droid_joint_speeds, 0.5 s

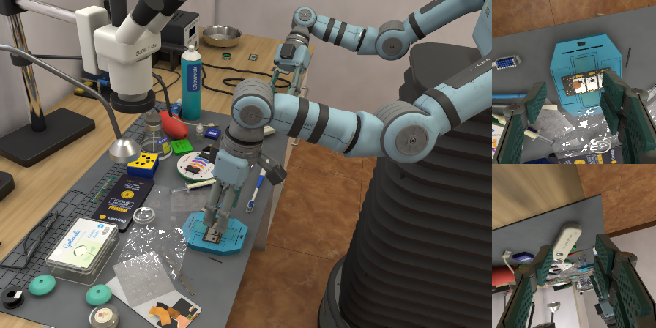R joints 38 3 61 50 -93 -66, 497 -61 73, 6 74 -67, -95 26 19, 47. L joints 44 22 58 18 -95 -21, 513 377 55, 14 0 -99, 17 98 3, 61. Torso joints 316. Camera 366 944 594, 16 -79 -59, -96 -25 8

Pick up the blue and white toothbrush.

[0.02, -0.05, -0.04, 0.05, 0.04, -0.13, 0.63, -0.04, -0.12, 0.14, -0.10, -0.15, -0.57, 0.55, 0.000]
